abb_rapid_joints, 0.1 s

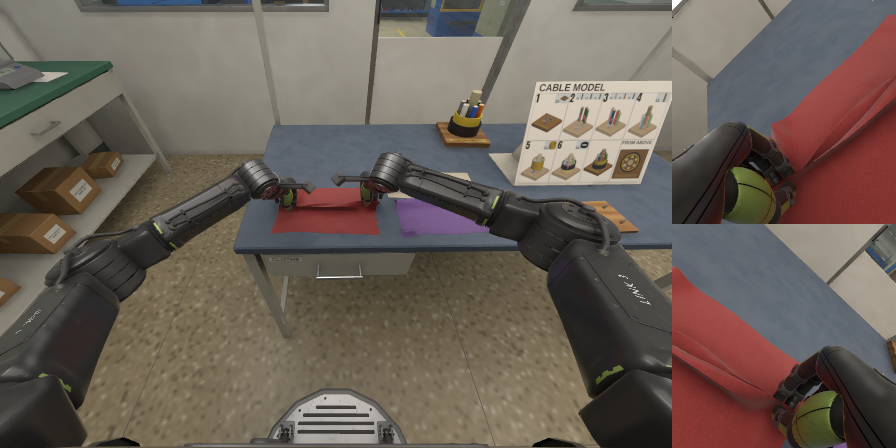R joints 75 25 -84 81 42 -65 61, 625 -87 829, 6 -1 -100, 100 5 5, 0, tips 16 45 121, 21 59 125, 4 60 124, -13 56 122, -28 57 109. L joints 62 30 -66 84 38 -66 45, 619 134 813, 4 0 -100, -99 11 -4, 0, tips 16 -44 121, 21 -59 124, 4 -59 124, -13 -58 121, -28 -60 109. Torso joints 352. Base. Head 0 48. Camera 103 0 1319, 67 0 -74, 0 -100 0
T_ROB_R: MoveAbsJ [75.0,25.1,-83.6,81.1,42.0,-65.3,60.8], vmax, fine, tool0;
T_ROB_R: g_MoveTo 0.0;
T_ROB_R: Set_thumb [16.4,45.0,121.3];
T_ROB_R: Set_index [20.6,59.4,125.2];
T_ROB_R: Set_middle [4.2,59.5,124.4];
T_ROB_R: Set_ring [-12.8,55.7,121.7];
T_ROB_R: Set_little [-27.9,57.4,109.4];
T_ROB_L: MoveAbsJ [62.1,30.4,-66.1,84.0,38.0,-66.2,45.4], vmax, fine, tool0;
T_ROB_L: g_MoveTo 0.0;
T_ROB_L: Set_thumb [15.9,-44.0,121.0];
T_ROB_L: Set_index [21.3,-58.6,124.2];
T_ROB_L: Set_middle [3.8,-59.3,123.7];
T_ROB_L: Set_ring [-12.6,-58.0,121.3];
T_ROB_L: Set_little [-27.6,-60.1,109.2];
Set_torso [352.1];
Set_base [0.0,0.0,0.0];
Set_head [0.1,48.0];

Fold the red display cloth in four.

T_ROB_R: Set_thumb [17.6,58.1,115.2];
T_ROB_R: Set_index [20.6,48.9,121.7];
T_ROB_R: Set_middle [4.4,55.0,122.6];
T_ROB_R: Set_ring [-12.8,56.4,121.7];
T_ROB_R: Set_little [-27.8,57.3,109.4];
T_ROB_L: MoveAbsJ [61.7,30.7,-66.2,84.8,37.3,-66.0,46.0], vmax, fine, tool0;
T_ROB_L: Set_thumb [17.3,-55.2,115.9];
T_ROB_L: Set_index [20.8,-50.9,121.7];
T_ROB_L: Set_middle [3.8,-56.3,122.7];
T_ROB_L: Set_ring [-12.6,-57.7,121.2];
T_ROB_L: Set_little [-27.7,-59.7,109.3];
Set_base [0.1,-0.1,0.0];
